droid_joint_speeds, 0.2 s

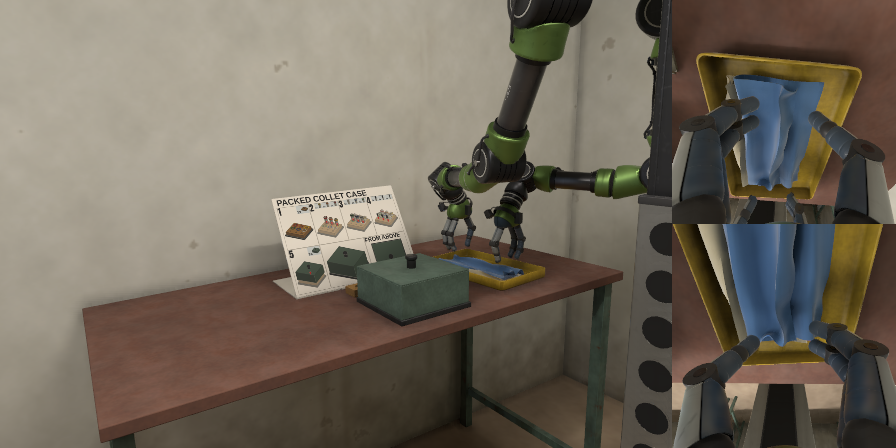R joints -21 -9 102 39 -80 105, 379 -36 73, 1 1 -100, 5 -100 -1, 54, tips 0 -36 145, 12 35 147, -12 35 147. L joints -21 23 61 39 -71 104, 568 -38 72, 0 0 -100, 2 -100 0, 54, tips 0 36 145, 12 -35 147, -12 -35 147. Torso joints 804. Base. Camera -560 1106 474, 84 -50 -20, -52 -85 -4

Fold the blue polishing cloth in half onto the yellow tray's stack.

[0.00, -0.01, 0.17, -0.02, -0.13, 0.10, 0.57, 0.000, 0.000, 0.000, 0.000, 0.000, 0.000, 0.000, 0.000, 0.000, 0.00, -0.04, 0.23, -0.04, -0.14, 0.13, 0.56, 0.000, 0.000, 0.000, 0.000, 0.000, 0.000, 0.000, 0.000, 0.000, 0.000, 0.000, 0.000, 0.00]
